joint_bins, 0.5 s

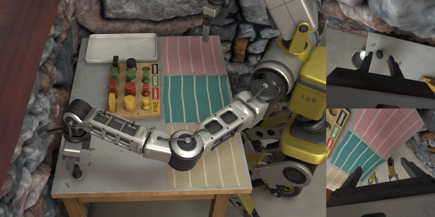R joints 147 20 -122 108 -40 73 -115, 345 -61 197, 0 0 -100, 0 -100 0, 110. L joints 96 77 -85 65 81 -86 21, 454 618 98, 21 15 -97, 56 -83 0, 44. Torso joints 235. Base. Camera -120 994 1004, 37 -57 -74, -84 -54 0

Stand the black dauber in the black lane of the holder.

128 128 128 128 128 128 128 255 112 131 125 132 133 146 131 96 128 128 128 128
